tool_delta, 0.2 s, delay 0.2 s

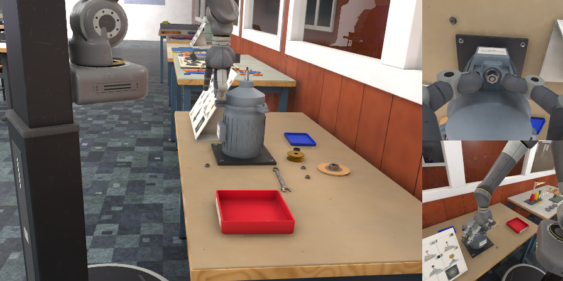R 36 283 1346, 0 100 0, -12 0 99, 24, tips 0 -25 158, 30 125 157, 0 22 160, -30 125 157. Base. Camera 488, 1 31 95, 100 -4 0

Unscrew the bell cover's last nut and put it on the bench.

R500500500500500500485t500506500i500500500m500491500r500500500 B500500500
